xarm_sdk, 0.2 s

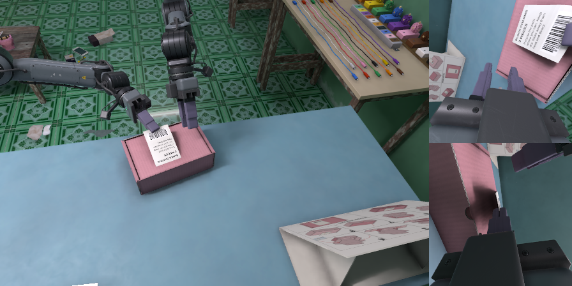R 466 -15 115, 98 13 -17, 17 -2 98, 0. L 542 63 167, 60 -19 -78, -79 2 -61, 32. Base. Camera 984 -196 748, -48 38 -79, 56 82 6
right.set_servo_cartesian([465.5, -14.9, 114.6, 99.7, -2.4, 97.1])
right.set_gripper_position(0)
left.set_servo_cartesian([541.8, 63.2, 166.6, -141.8, -7.9, -97.6])
left.set_gripper_position(285)
base.move(0.0, 0.0, 0.0)

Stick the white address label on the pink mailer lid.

right.set_servo_cartesian([465.1, -15.0, 95.2, 99.8, -2.4, 97.1])
left.set_servo_cartesian([541.8, 62.8, 166.7, -141.8, -7.9, -97.6])
base.move(-0.2, 0.1, 0.0)
